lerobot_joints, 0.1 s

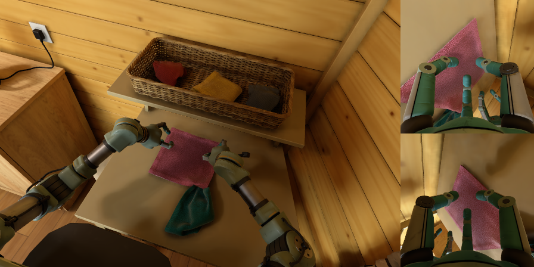R joints 54 33 -65 92 55 -68 -103, 655 -142 76, 63 23 -74, -77 10 -63, 38, tips 0 -27 146, 23 14 147, -24 14 147. L joints 39 14 -33 87 55 -84 -122, 655 77 76, 58 -34 -74, 81 11 58, 38, tips 0 27 146, 23 -14 146, -23 -13 146. Torso joints 349. Base. Camera 118 -174 874, 60 13 -79, 29 -95 7
{"right_j1.pos": 53.7, "right_j2.pos": 33.2, "right_j3.pos": -65.2, "right_j4.pos": 91.5, "right_j5.pos": 54.7, "right_j6.pos": -67.9, "right_j7.pos": -103.2, "right_grip.pos": 27, "right_thumb_x.pos": 0.0, "right_thumb_y.pos": -26.9, "right_thumb_z.pos": 146.3, "right_index_x.pos": 23.5, "right_index_y.pos": 13.7, "right_index_z.pos": 146.7, "right_middle_x.pos": -23.6, "right_middle_y.pos": 13.8, "right_middle_z.pos": 146.8, "left_j1.pos": 38.8, "left_j2.pos": 14.5, "left_j3.pos": -32.9, "left_j4.pos": 87.5, "left_j5.pos": 54.6, "left_j6.pos": -83.5, "left_j7.pos": -122.3, "left_grip.pos": 26, "left_thumb_x.pos": 0.0, "left_thumb_y.pos": 26.9, "left_thumb_z.pos": 146.5, "left_index_x.pos": 23.3, "left_index_y.pos": -13.6, "left_index_z.pos": 146.3, "left_middle_x.pos": -22.7, "left_middle_y.pos": -13.4, "left_middle_z.pos": 146.4, "t1.pos": 348.7, "forward.pos": 0.0, "left.pos": 0.0, "turn_left.pos": 0.0}

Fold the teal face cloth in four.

{"right_j1.pos": 53.0, "right_j2.pos": 35.3, "right_j3.pos": -64.2, "right_j4.pos": 95.6, "right_j5.pos": 58.0, "right_j6.pos": -71.5, "right_j7.pos": -97.4, "right_grip.pos": 27, "right_thumb_x.pos": 0.0, "right_thumb_y.pos": -26.4, "right_thumb_z.pos": 145.7, "right_index_x.pos": 23.1, "right_index_y.pos": 13.8, "right_index_z.pos": 146.2, "right_middle_x.pos": -23.7, "right_middle_y.pos": 14.0, "right_middle_z.pos": 146.1, "left_j1.pos": 37.9, "left_j2.pos": 14.8, "left_j3.pos": -33.2, "left_j4.pos": 91.5, "left_j5.pos": 56.7, "left_j6.pos": -88.5, "left_j7.pos": -118.1, "left_grip.pos": 27, "left_thumb_x.pos": 0.0, "left_thumb_y.pos": 27.3, "left_thumb_z.pos": 146.5, "left_index_x.pos": 23.7, "left_index_y.pos": -13.7, "left_index_z.pos": 146.4, "left_middle_x.pos": -23.0, "left_middle_y.pos": -13.7, "left_middle_z.pos": 146.5, "t1.pos": 348.7, "forward.pos": 0.2, "left.pos": 0.0, "turn_left.pos": 0.0}
